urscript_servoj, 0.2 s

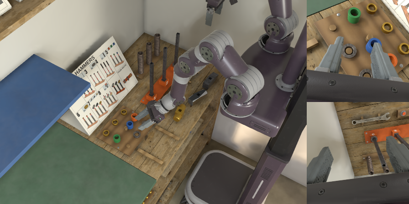R joints 16 24 0 125 0 31 -16, 379 -280 392, 0 0 -100, 0 100 0, 94. L joints -13 60 74 40 -115 48 -5, 460 248 89, 53 57 -63, 74 -67 1, 49. Torso joints 891. Base. Camera -85 1027 1452, 32 -53 -79, -85 -53 1
servoj([0.2802, 0.4127, 0.0072, 2.1780, 0.0032, 0.5443, -0.2831]) # right
rq_move(0) # right
servoj([-0.2347, 1.0535, 1.2901, 0.7004, -2.0119, 0.8456, -0.0923]) # left
rq_move(122) # left
set_torso([0.891])
set_base([0.000, 0.000, 0.0000])

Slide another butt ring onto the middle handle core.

servoj([0.2804, 0.4125, 0.0074, 2.1786, 0.0022, 0.5439, -0.2824]) # right
servoj([-0.1742, 1.1295, 1.2548, 0.6551, -2.0340, 0.8482, -0.1068]) # left
set_base([0.000, 0.000, -0.0001])
